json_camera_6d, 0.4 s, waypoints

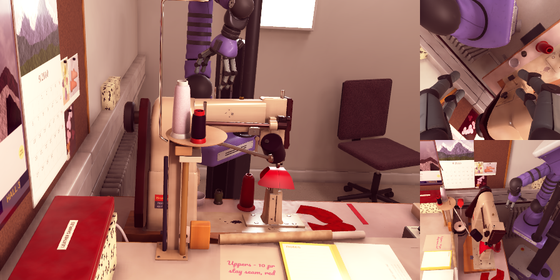R 8 -209 1448, -35 81 46, 71 55 -43, 97, tips 18 -58 147, 18 55 147, -18 55 147, -18 -55 147. Camera 1515, 5 -93 -35
{"arm": {"position": [0.008, -0.209, 1.448], "rotation": [0.609, -0.175, 0.774, 0.710, 0.555, -0.433], "gripper": 0.097, "thumb": [0.018, -0.058, 0.147], "index": [0.018, 0.055, 0.147], "middle": [-0.018, 0.055, 0.147], "ring": [-0.018, -0.055, 0.147]}}

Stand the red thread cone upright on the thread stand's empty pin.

{"arm": {"position": [0.064, -0.130, 1.482], "rotation": [0.584, -0.085, 0.807, 0.748, 0.441, -0.495], "gripper": 0.078, "thumb": [0.018, -0.047, 0.147], "index": [0.018, 0.045, 0.147], "middle": [-0.018, 0.045, 0.147], "ring": [-0.018, -0.045, 0.147]}}
